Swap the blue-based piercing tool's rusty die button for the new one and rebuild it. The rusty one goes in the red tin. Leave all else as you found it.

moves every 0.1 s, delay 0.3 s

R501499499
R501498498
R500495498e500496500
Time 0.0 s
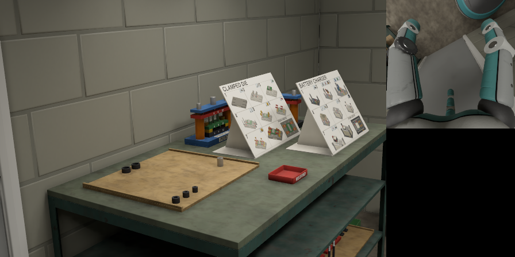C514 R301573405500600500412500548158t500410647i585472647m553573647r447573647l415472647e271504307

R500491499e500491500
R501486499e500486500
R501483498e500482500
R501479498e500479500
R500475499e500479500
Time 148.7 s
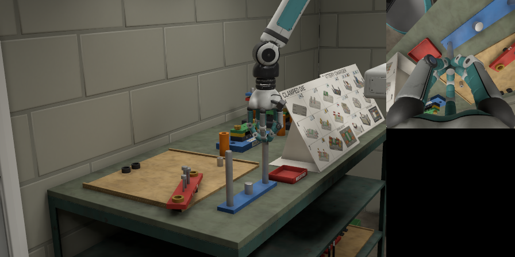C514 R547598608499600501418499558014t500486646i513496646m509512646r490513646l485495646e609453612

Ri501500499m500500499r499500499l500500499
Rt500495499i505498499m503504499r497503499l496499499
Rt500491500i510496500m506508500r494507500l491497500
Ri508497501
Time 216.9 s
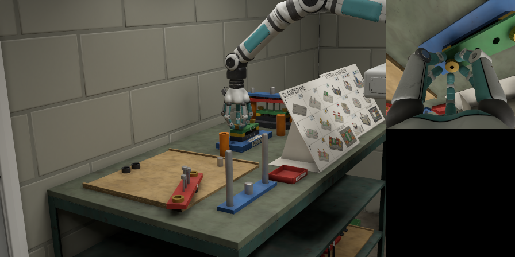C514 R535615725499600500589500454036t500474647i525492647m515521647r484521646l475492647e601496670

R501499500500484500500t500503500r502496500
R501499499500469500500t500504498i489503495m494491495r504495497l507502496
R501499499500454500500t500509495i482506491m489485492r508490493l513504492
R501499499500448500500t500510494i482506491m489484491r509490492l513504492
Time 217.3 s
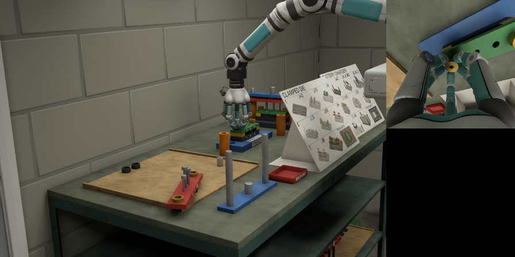C514 R535615725500600500593500464026t500480647i522493648m513518648r488517646l481494647e601496670

R501498499500447500500t500511494i482506490m489483490r510489491l514504492
R501498499500447500500t500512493i481507489m489482488r511488490l516504490
R500499499500446500500i480508489m488481488r512487490l517504490
R500499499500446500500
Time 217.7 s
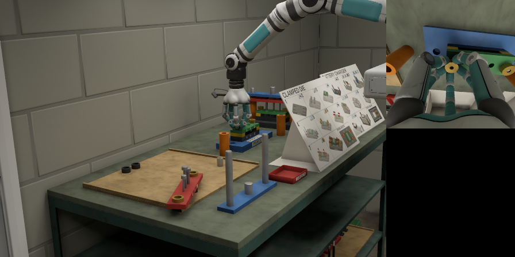C514 R535615725500600500597500523022t500482646i519493646m511517646r488514645l484495645e601496670

R500499499499447501500m488481487
R500499499499447501500
R499499499500447500500
R499499499500447500500
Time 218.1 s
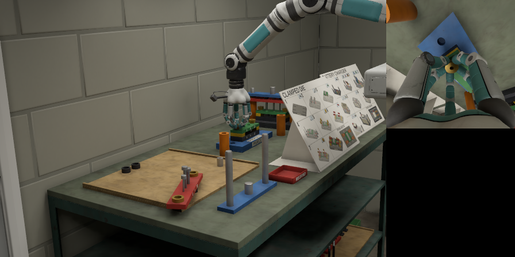C514 R536615725501600500550500586021t500483645i518494647m511517646r488514645l484496645e600496670

R499499499500447500500
R499499498500446501500m489480487r514488489
R499498498500446501500
R499498498500447500500
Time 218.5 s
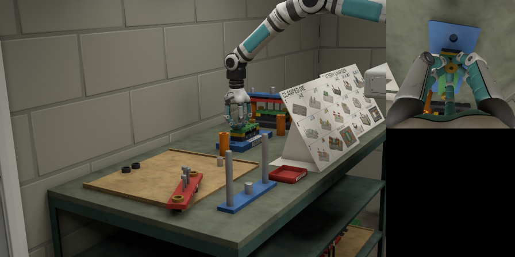C514 R536615726501600500473500596021t500483645i518494647m510517646r487514645l484496645e600496670

R499499498500447500500
R499499497500448500500
R499498497500449500500i482508489r514490491
R499499497500449500500
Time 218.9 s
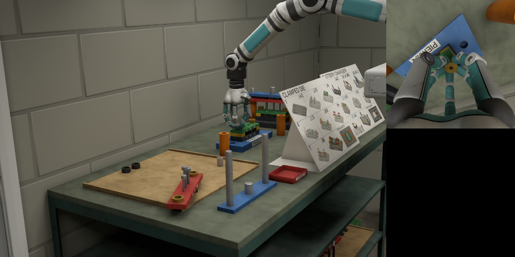C514 R536615726501600500412500547021t500482646i518493647m510516646r488513645l484495645e601496670

R500499497500449500500
R500498497499449500500
R500499497499449500500
R500499497500449500500
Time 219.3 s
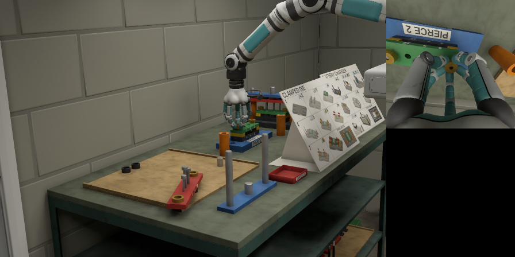C514 R536615726501600501404501472021t500482646i518493647m511516646r488513645l484495645e600496670

R500499497500449500500
R500499497500449500500t499513492i482510488
R501499497499449500500
R501499497499450500500
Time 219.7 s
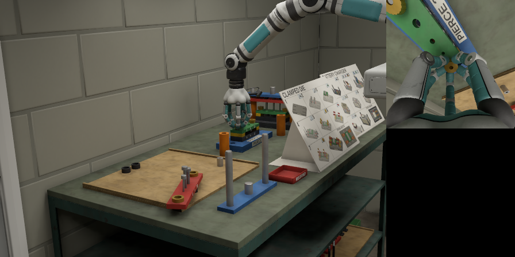C514 R535615726500600501451501413021t500481646i518492647m511515646r488513645l484495645e601496670

R501499498500450500500
R501498498500459501500t499513493i481511488r512491492l516504490
R501497498499479501500
R501497498499494500500
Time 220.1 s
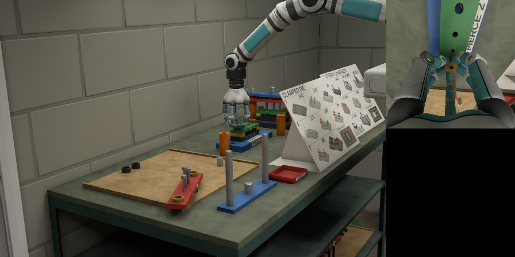C514 R535615726500600500525500403021t500481645i518492647m512515646r489513645l484495645e601496670

R501496498
Rt499513493m487481486l516503491
hold
hold
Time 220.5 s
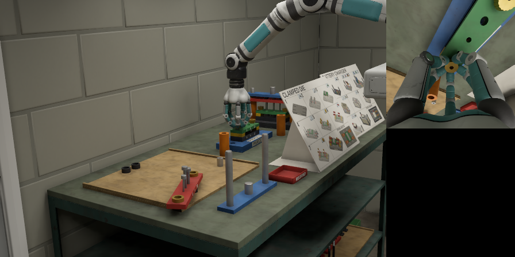C514 R535615726500600500560500420021t500482645i518492647m512515646r489514645l485495645e601495670

R501499499500500500500
hold
hold
hold
R501499500500500500500
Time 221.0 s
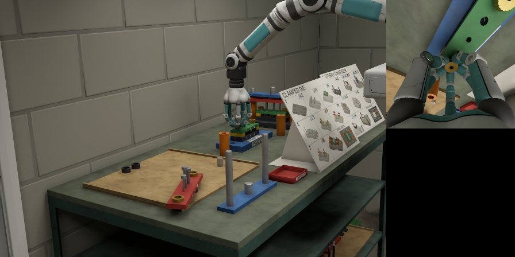C514 R535615726500600500560500420021t500482645i518492647m512515646r489514645l484495645e601495670

Rt499513493i482512488m486481485r511491492
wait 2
R501498499500503500500t499510495i486508492m490484489r509493494l512502493
R501497498500505501500t500503498i495503498m497494497r503497498l504501498
R501497498500506501500t500499500i500499500m501500500r501500500l499500500
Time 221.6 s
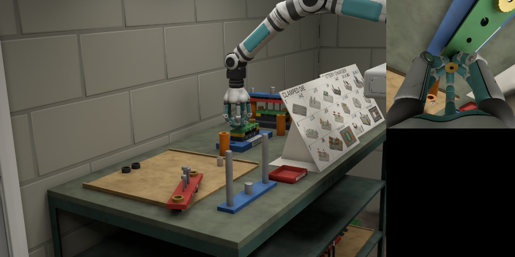C514 R535615726500600500560500420021t500482645i519494647m511516646r489514645l484495645e601495670

R501497498500506500500i501500500r500501500
R501498499500510500500t500500499m500501500r500501500
R501498499500516500500t500500499i500501499r499501499l500500499
R501499500499530500500t500498499i502500499m501502499r498502499l497499499
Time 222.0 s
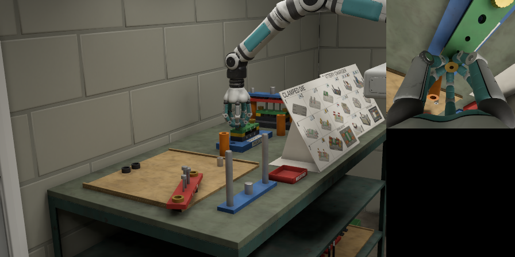C514 R535614725499600500555501416024t500480646i520492647m512517647r488514645l483495645e601495670

R501499500500544500500t500496500i504500499m502503499r497503500l495498500
R501499500500550500500t500496500i504500499r498502500l496498500
R501499499500550500500t500498500i502500500
R501499500500551500500t500499501i502500500r500502501l498499501
